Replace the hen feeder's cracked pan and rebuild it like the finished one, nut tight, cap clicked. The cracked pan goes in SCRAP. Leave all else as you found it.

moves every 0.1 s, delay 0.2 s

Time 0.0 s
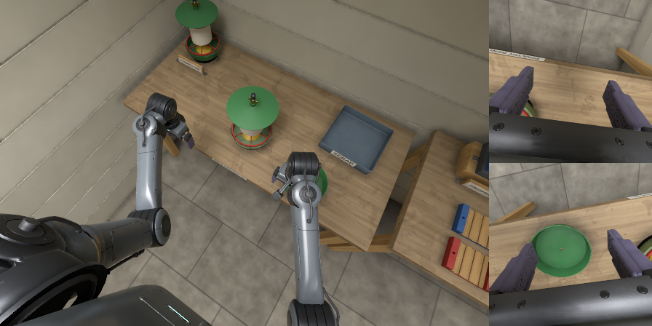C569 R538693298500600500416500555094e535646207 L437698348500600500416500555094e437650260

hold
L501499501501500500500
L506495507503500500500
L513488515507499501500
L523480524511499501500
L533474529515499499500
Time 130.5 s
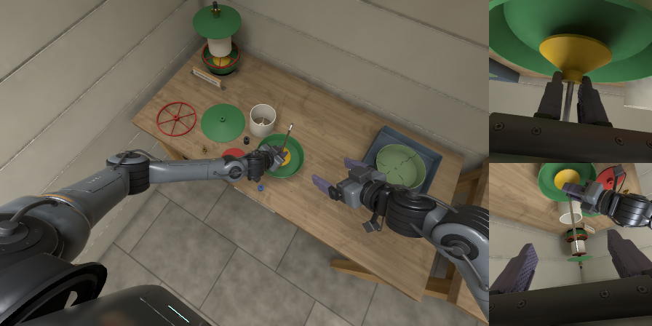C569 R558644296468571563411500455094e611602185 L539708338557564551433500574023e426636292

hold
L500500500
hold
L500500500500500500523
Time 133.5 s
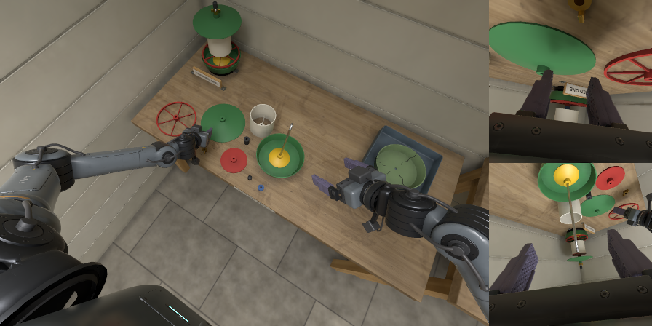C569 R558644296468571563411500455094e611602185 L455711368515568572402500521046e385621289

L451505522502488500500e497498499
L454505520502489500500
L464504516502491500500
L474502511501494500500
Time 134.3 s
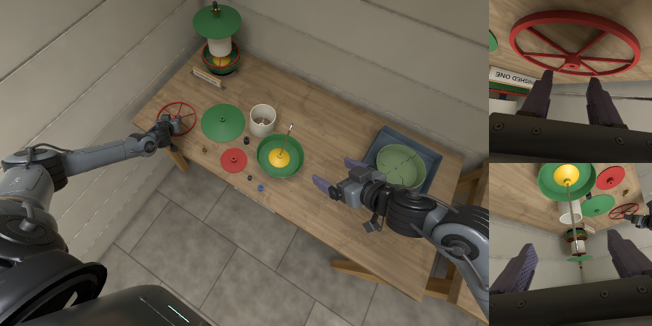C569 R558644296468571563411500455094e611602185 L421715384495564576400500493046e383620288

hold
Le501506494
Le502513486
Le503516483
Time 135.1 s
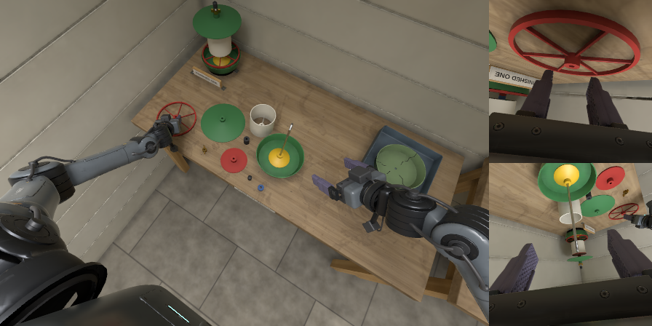C569 R558644296468571563411500455094e611602185 L421715384495564576400500493046e384626281

Le512518482
Le515518482
Le517518482
Le519517483
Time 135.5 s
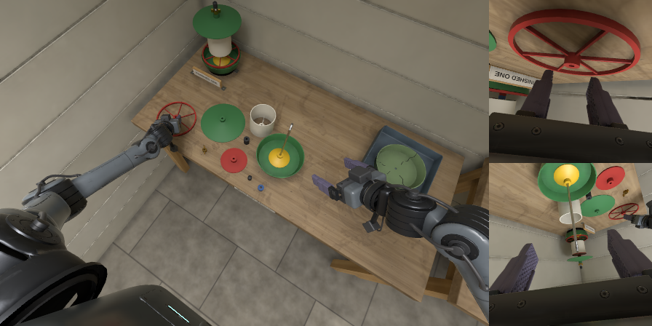C569 R558644296468571563411500455094e611602185 L421715384495564577400500493046e388634273

L500501500e517514486
Le510508493
hold
hold
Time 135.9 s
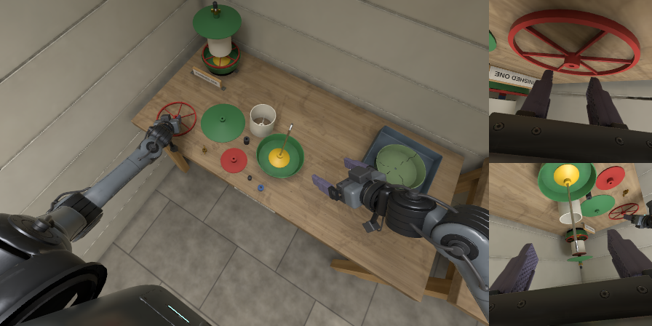C569 R558644296468571563411500455094e611602185 L421715384495564577400500493046e395641265

hold
hold
L499506507
L499512515
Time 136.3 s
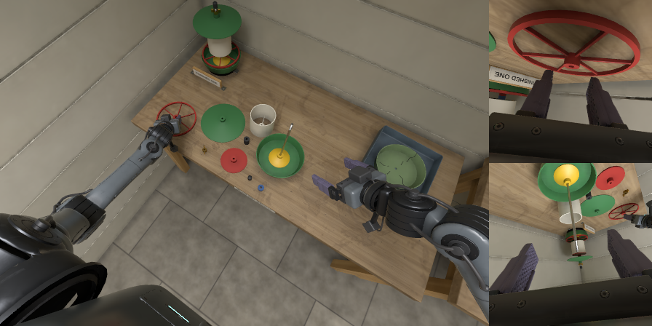C569 R558644296468571563411500455094e611602185 L421715384495564577400500493046e396642265

L500513517
L500511514
L499510511
L499508510
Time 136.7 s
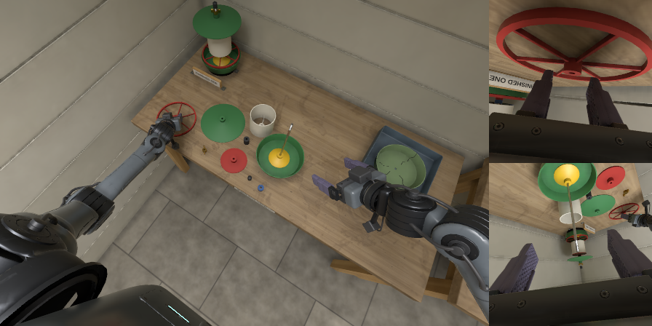C569 R558644296468571563411500455094e611602185 L421720390495564577400500493046e401642270

L500505506
L500502502499500500500
hold
hold
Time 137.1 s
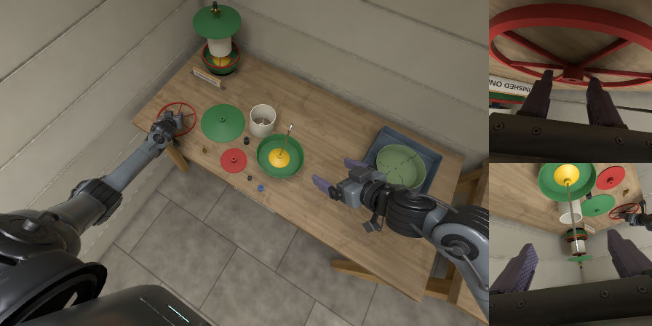C569 R558644296468571563411500455094e611602185 L420723394495564577400500493046e405641275

L500500500500500500460
L500500500500500500460
L500500500500500500460
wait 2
L500500500500500500466
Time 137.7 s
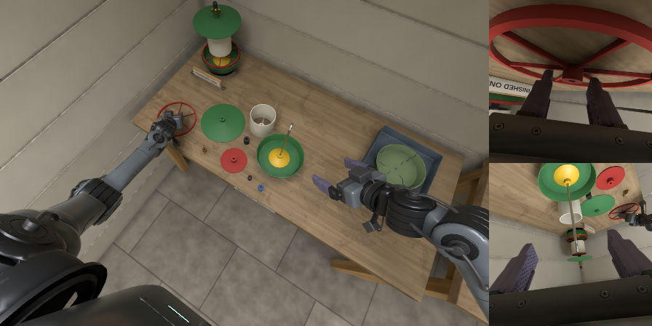C569 R558644296468571563411500455094e611602185 L420723393495565576400500493046e405641276

hold
hold
L500498500
L501486499
L504474498500501500500
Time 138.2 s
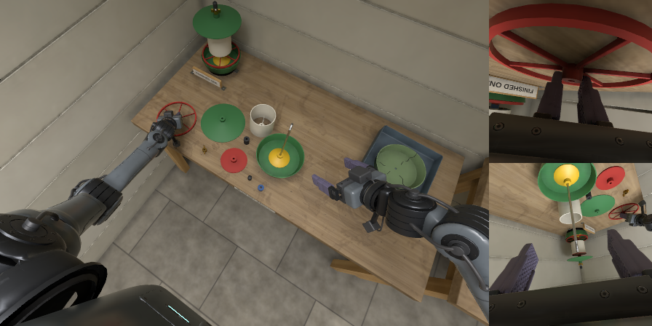C569 R558644296468571563411500455094e611602185 L420723394495565576400500493024e405641276

L514466494500503500500
L525463490499506500500
L534464486498508500500
L537465484498509500500
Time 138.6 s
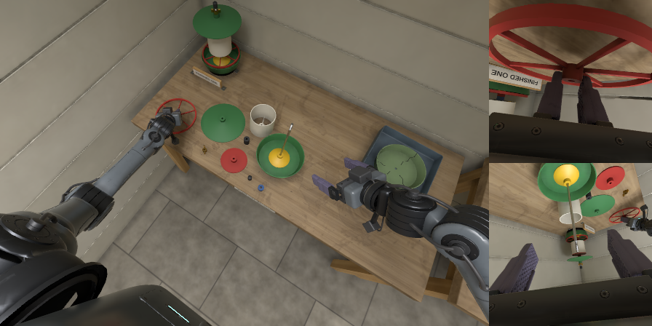C569 R558644296468571563411500455094e611602185 L423713392496565576400500495024e400641271

L539465483499509500500e489497493
L539465484499509500500
L539466484499509500500
L539466483499509500500
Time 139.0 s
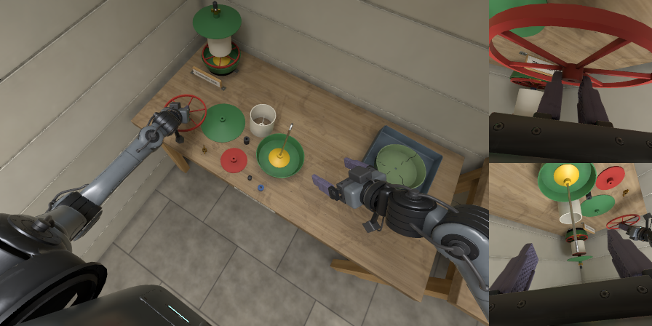C569 R558644296468571563411500455094e611602185 L439697385506567574400500508024e394640266

L539466482499509500500
L539466483499510500500
L539465484499510500500
L539465484500509500500e512504505
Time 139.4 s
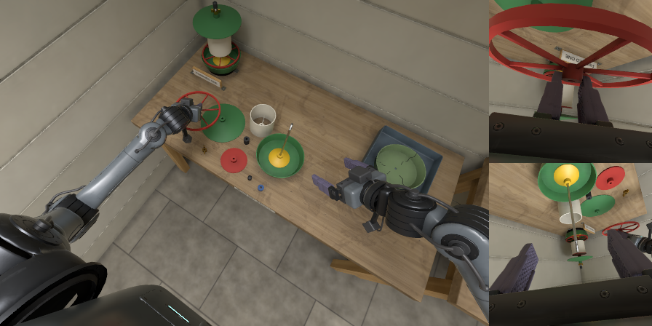C569 R558644296468571563411500455094e611602185 L456682377515568572402499521024e393640265

L539465483500509499500e516505506
L539466483499509499500
L539465483500509500500
L540465483500510500500
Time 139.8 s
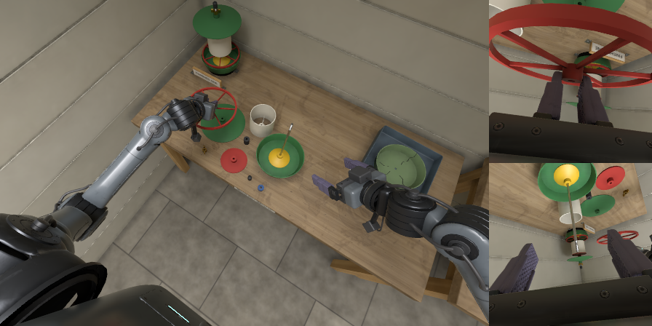C569 R558644296468571563411500455094e611602185 L473666369525568569406500535024e398642267

L539466483500510499500
L540467483500509499500
L542470481500509499500
L544474480501510499500
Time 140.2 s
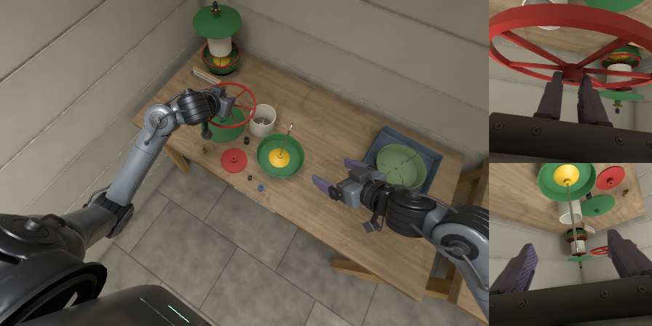C569 R558644296468571563411500455094e611602185 L490651361535568564412500548024e415647268

L547482479501510500500
L549489478501509500500
L550494477501509499500
L549499477501510499500e496493519
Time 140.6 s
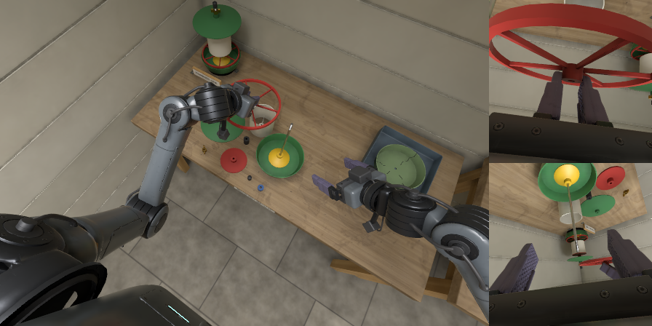C569 R558644296468571563411500455094e611602185 L509640352545567559420500560024e436648268

L548502478501509498500e494491522
L544505480501508498500
L529512486501506499500
L513518494
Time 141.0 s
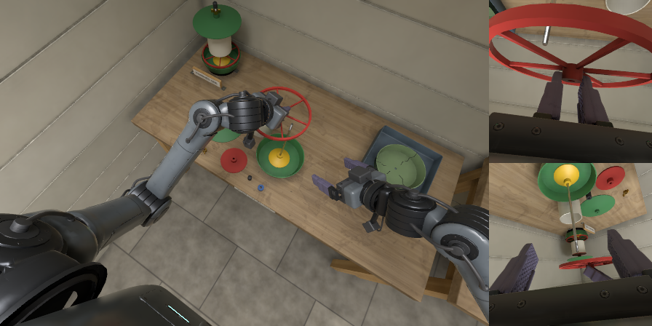C569 R558644296468571563411500455094e611602185 L531639342553565554429500570024e436645276

L503514499
hold
hold
hold
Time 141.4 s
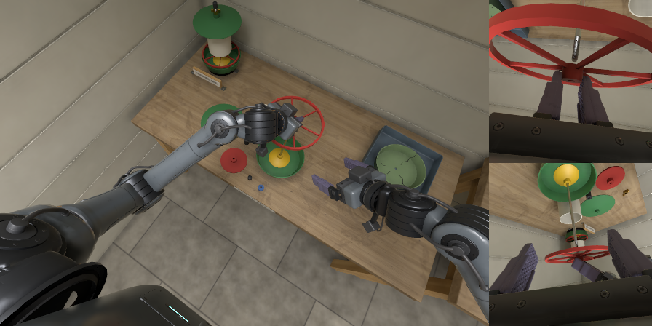C569 R558644296468571563411500455094e611602185 L539644338556565552433500574024e431642282

L500501500
L500503501
L500507501
L499511500
